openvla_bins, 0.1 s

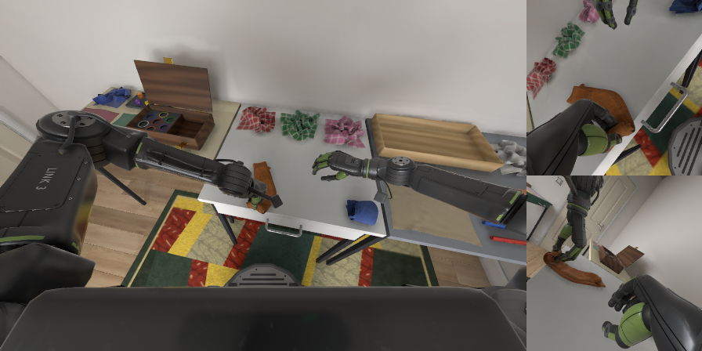R 201 -3 623, -45 32 84, -78 -60 -18, 24, tips 15 27 124, 21 66 125, 4 66 125, -13 67 122, -27 68 110. L -28 106 597, -13 75 65, -46 54 -71, 2, tips 15 -47 124, 21 -65 125, 4 -65 125, -13 -59 122, -28 -61 109. Base. Head 0 55. Camera 1361, 0 -57 -82

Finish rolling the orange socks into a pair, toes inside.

128 128 128 128 128 128 65 128 128 128 128 128 128 128 128 128 128 128 128 128 128 128 129 126 127 118 122 132 0 128 128 128 128 128 128 128 128 128 128 128 128 128 128 128 128 128 128 128 128
